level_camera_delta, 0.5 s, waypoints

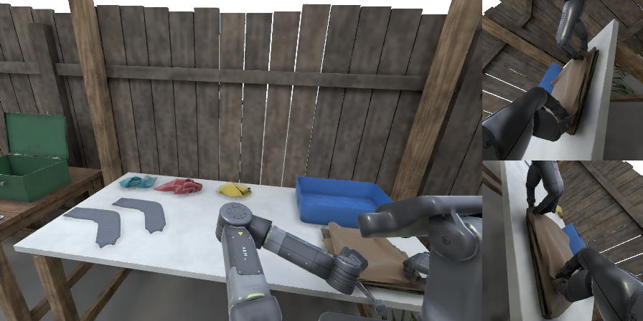R 578 587 545, 6 88 48, -62 -34 71, 2, tips 14 34 124, 21 51 126, 5 52 126, -13 52 123, -29 54 111. L 375 588 553, 7 88 47, -78 34 -52, 0, tips 15 -36 124, 21 -51 126, 6 -52 125, -13 -50 122, -28 -88 109. Base. Camera 641, 1 35 94, 100 -4 0

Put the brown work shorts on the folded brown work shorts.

R504493497496500500569t501470500i500542497m499534499r500534499l502534498 L496491498496500501566t500529500i500463499m498465499r499464500l501502500 B500500500
